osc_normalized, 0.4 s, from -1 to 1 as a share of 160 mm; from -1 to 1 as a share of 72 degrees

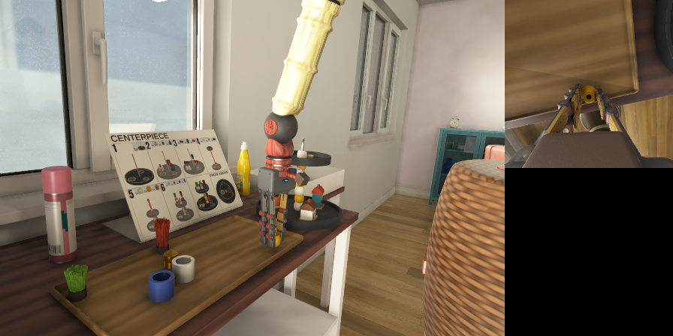R 541 -51 44, 0 0 -100, -26 -96 0, 31. Base. Camera 198 611 361, 53 -83 -19, -84 -54 4

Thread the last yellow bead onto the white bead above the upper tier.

[0.048, -0.173, 0.483, 0.000, 0.000, 0.000, 0.56, 0.000, 0.000, 0.000]
